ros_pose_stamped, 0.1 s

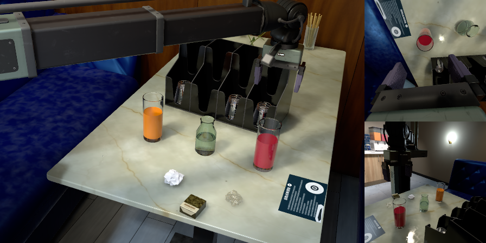R 697 -578 280, 0 0 -100, 1 100 0, 94. Base. Camera -345 -692 752, 81 29 -51, 37 -93 5
pose: {position: {x: 0.6970, y: -0.5783, z: 0.2800}, orientation: {x: 0.005, y: 1.000, z: -0.001, w: 0.000}}
gripper: {position: 0.0940}
base: {forward: 0.0000, left: 0.0000, turn_left: 0.000}

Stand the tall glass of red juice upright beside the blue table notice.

finished: true
